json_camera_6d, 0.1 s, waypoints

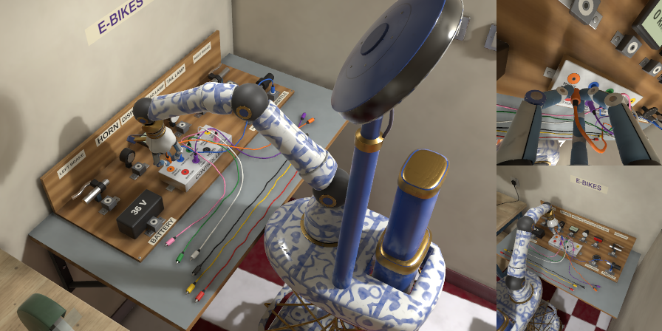R -249 -24 1810, 15 52 84, 52 -77 38, 6, tips 0 -18 146, 6 4 144, -7 4 144. Base. Camera 1387, -1 -69 -72
{"arm": {"position": [-0.249, -0.024, 1.810], "rotation": [-0.844, -0.376, 0.383, 0.515, -0.768, 0.380], "gripper": 0.006, "thumb": [0.000, -0.018, 0.146], "index": [0.006, 0.004, 0.144], "middle": [-0.007, 0.004, 0.144]}, "base": [0.000, 0.000, 0.000]}

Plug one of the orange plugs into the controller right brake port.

{"arm": {"position": [-0.249, -0.020, 1.815], "rotation": [-0.846, -0.379, 0.376, 0.514, -0.767, 0.383], "gripper": 0.000, "thumb": [0.000, 0.001, 0.137], "index": [-0.003, -0.007, 0.136], "middle": [0.003, -0.009, 0.135]}, "base": [0.000, 0.000, 0.000]}
